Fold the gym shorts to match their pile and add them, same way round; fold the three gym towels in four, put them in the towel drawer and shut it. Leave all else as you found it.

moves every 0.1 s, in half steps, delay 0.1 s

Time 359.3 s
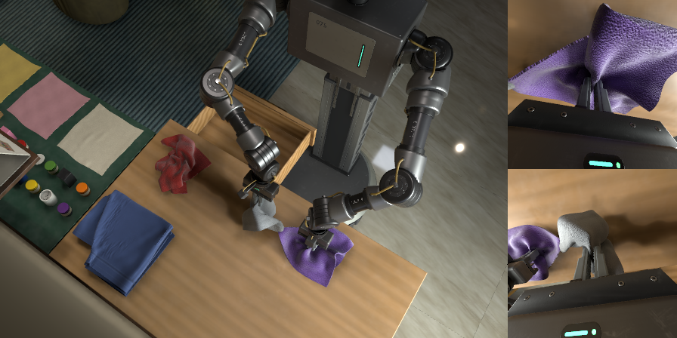C563 R493884415490598486416500555008e465792468 L539917386493599488584499445008e594812394

hold
hold
hold
hold
hold
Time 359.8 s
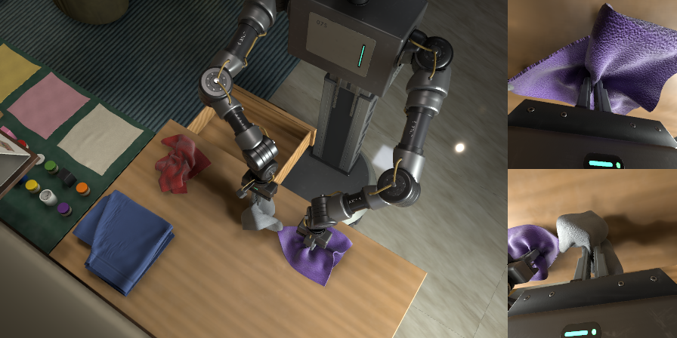C563 R493884415490598486416500555008e464792468 L538918387493599488584499445008e593813394

hold
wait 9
R492500495
R486500492498500501500 L501506502503502501510
R478502487
R474504483497500502500 L501506502503500501522
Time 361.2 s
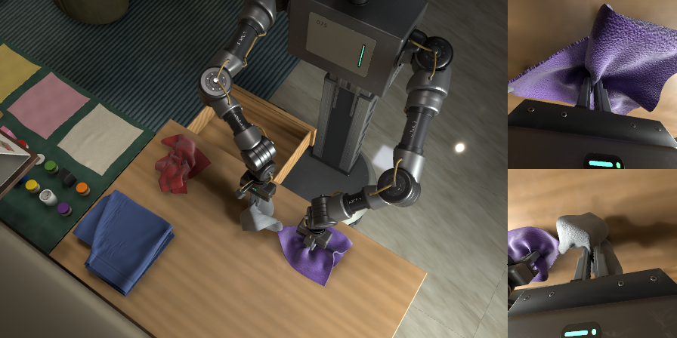C563 R490884414490598485416500555008e464792469 L538918387492599488583500445018e593813394

R471502483497502502500
R473502483 L503502498501500502506
R478500487498500501500
R485502490498500501500
R491500494
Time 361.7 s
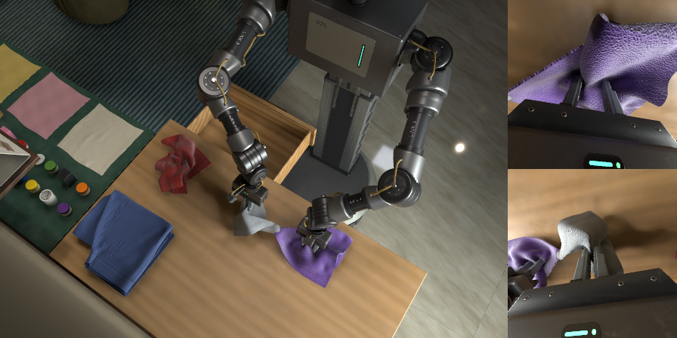C563 R484885410489598483417501555008e462792469 L538918387491599489583501445036e594813394

R496500498
hold
hold
hold
hold
R504508500 L503490498
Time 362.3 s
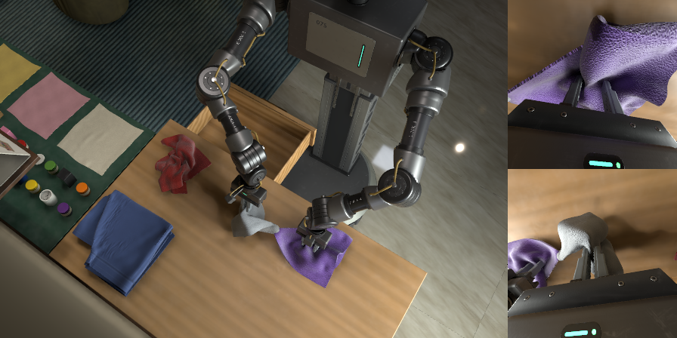C563 R484885410489598482417501555008e462792469 L538918387491599489583501445036e594813394

R510516501499500503500 L505478497499500498505
R518528503 L506464494497500499500
R525534506 L506454491497500502508
R529542508 L509452488497498502500
R530544507 L510458482495498503500
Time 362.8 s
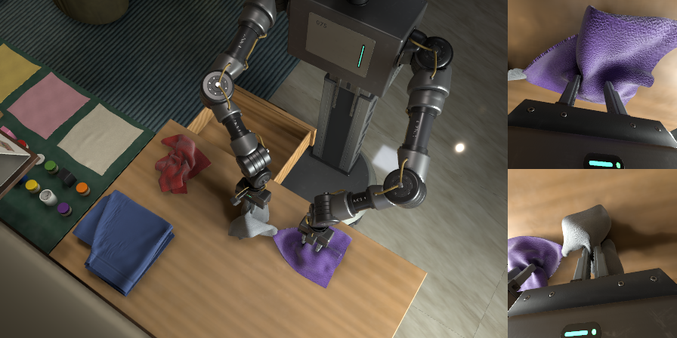C563 R488892411488598482417500555008e466798468 L540909385491599487584500445044e598807391

R536546509 L511466475493500504500
R536544509 L513472467491500505504e525474487
R537544510 L513478457490500506500
R538542512 L515482451488500507500
R539540514 L517488450488500507500
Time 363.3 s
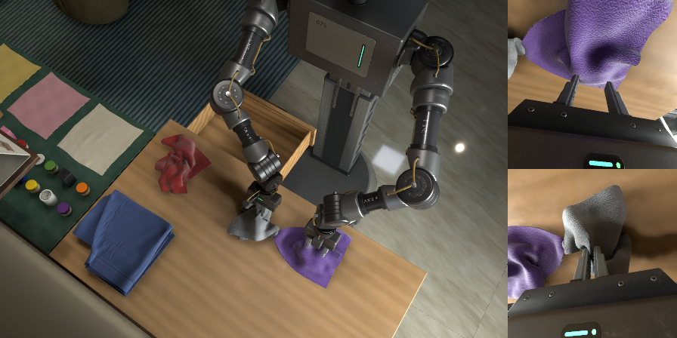C563 R498904413488598482417500555008e473806467 L543902376486597479584500445048e605802388

R541538513 L514494454488500507500
R541538513 L512504458488500507500
R542536515 L509516462486500508503
R540532516 L509524464486500508500
R536528513 L507528470488500507500
